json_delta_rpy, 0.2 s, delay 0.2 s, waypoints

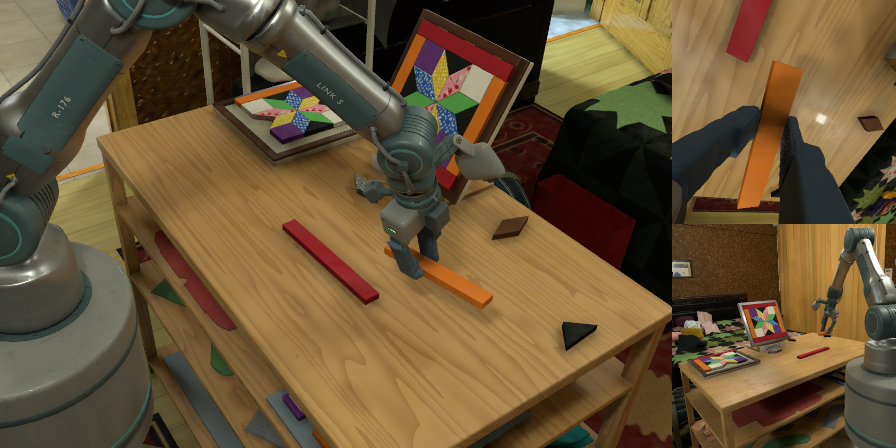R 490 -400 101, 30 -2 -95, 95 -4 30, 28. Base. Camera -279 -870 840, 60 52 -61, 66 -75 2

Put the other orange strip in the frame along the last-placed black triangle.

{"arm": {"position": {"x": 59.9, "y": 159.1, "z": 0.0}, "rotation": {"roll": 0.4, "pitch": -0.5, "yaw": 41.1}, "grip": 0.27}, "base": {"forward": -0.2, "left": -0.6, "turn_left": 0.0}}
